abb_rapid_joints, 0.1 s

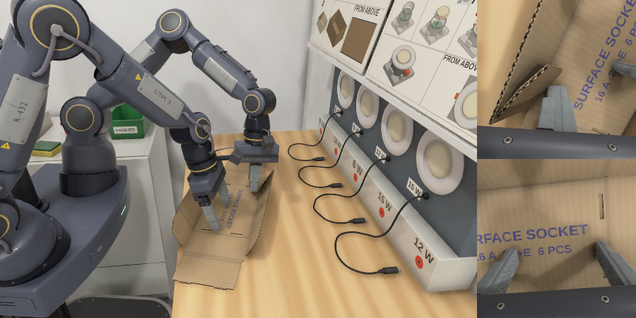R joints -46 46 -14 104 -30 35 67, 444 18 17, 26 -4 -96, -14 -99 0, 90. L joints 11 47 27 86 -31 59 -49, 520 121 24, -5 -22 -98, -97 -22 9, 0. Torso joints 480. Base. Camera 538 -608 517, -7 87 -49, 100 7 -1
T_ROB_R: MoveAbsJ [-45.9,46.1,-13.9,104.2,-30.4,34.7,67.5], vmax, fine, tool0;
T_ROB_R: g_MoveTo 90.0;
T_ROB_L: MoveAbsJ [11.5,46.5,27.4,86.3,-31.5,58.8,-49.2], vmax, fine, tool0;
T_ROB_L: g_MoveTo 0.0;
Set_torso [480.5];
Set_base [0.0,0.0,0.0];

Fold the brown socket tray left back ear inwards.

T_ROB_R: MoveAbsJ [-45.7,47.4,-14.3,104.4,-30.6,33.2,68.2], vmax, fine, tool0;
T_ROB_L: MoveAbsJ [19.5,43.5,31.5,91.4,-30.8,56.5,-62.2], vmax, fine, tool0;
T_ROB_L: g_MoveTo 0.3;
Set_torso [479.6];
Set_base [0.0,0.2,0.0];
